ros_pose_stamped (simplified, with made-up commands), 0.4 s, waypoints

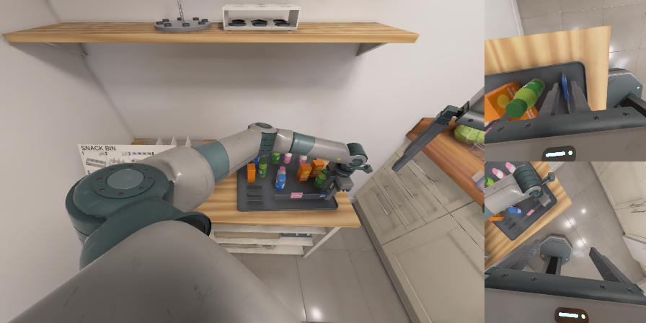R 515 -88 456, 0 0 -100, 0 -100 0, 128. L 683 67 48, 0 0 -100, -69 -72 0, 30. Base. Head 45 47. Camera 113 56 716, 48 48 -73, 71 -71 0
right_pose: {position: {x: 0.5153, y: -0.0876, z: 0.4562}, orientation: {x: 1.000, y: 0.000, z: -0.001, w: 0.000}}
right_gripper: {position: 0.1280}
left_pose: {position: {x: 0.6833, y: 0.0671, z: 0.0485}, orientation: {x: -0.927, y: 0.374, z: 0.000, w: 0.000}}
left_gripper: {position: 0.0299}
base: {forward: 0.0000, left: 0.0000, turn_left: 0.000}
head: {pan: 0.786, tilt: 0.818}

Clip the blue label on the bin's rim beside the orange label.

right_pose: {position: {x: 0.5155, y: -0.0870, z: 0.4562}, orientation: {x: 1.000, y: 0.000, z: 0.000, w: 0.000}}
left_pose: {position: {x: 0.6834, y: 0.0672, z: 0.0493}, orientation: {x: -0.927, y: 0.374, z: 0.000, w: 0.000}}
left_gripper: {position: 0.0000}
head: {pan: 0.783, tilt: 0.817}
